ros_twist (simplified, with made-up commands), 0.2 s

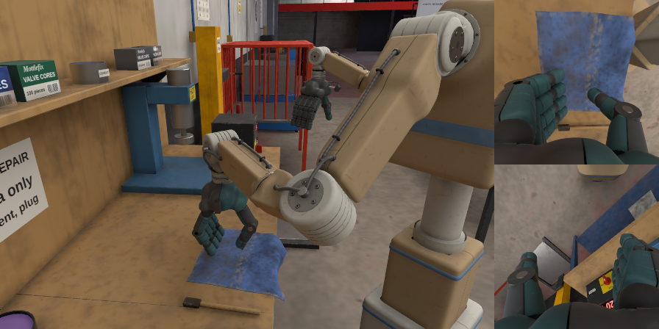R 662 -241 228, 0 0 -100, 0 100 0, 156, tips 0 -96 181, 43 93 184, 14 93 184, -14 93 184, -43 93 184. L 355 466 74, -1 -2 -100, -77 -64 2, 42, tips 0 36 180, 43 -33 184, 14 -33 184, -14 -33 184, -43 -33 184. Camera -265 893 596, 72 -58 -38, -63 -78 -1

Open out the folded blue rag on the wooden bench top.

right_twist: {linear: {x: 0.000, y: 0.000, z: 0.000}, angular: {x: 0.00, y: 0.00, z: 0.00}}
right_gripper: {position: 0.156}
right_thumb: {thumb_x: 0.000, thumb_y: 0.000, thumb_z: 0.000}
right_index: {index_x: 0.000, index_y: 0.000, index_z: 0.000}
right_middle: {middle_x: 0.000, middle_y: 0.000, middle_z: 0.000}
right_ring: {ring_x: 0.000, ring_y: 0.000, ring_z: 0.000}
right_little: {little_x: 0.000, little_y: 0.000, little_z: 0.000}
left_twist: {linear: {x: 0.158, y: 0.014, z: -0.085}, angular: {x: -0.09, y: 0.10, z: -0.11}}
left_gripper: {position: 0.043}
left_thumb: {thumb_x: 0.000, thumb_y: 0.000, thumb_z: 0.000}
left_index: {index_x: 0.000, index_y: 0.000, index_z: 0.000}
left_middle: {middle_x: 0.000, middle_y: 0.000, middle_z: 0.000}
left_ring: {ring_x: 0.000, ring_y: 0.000, ring_z: 0.000}
left_little: {little_x: 0.000, little_y: 0.000, little_z: 0.000}
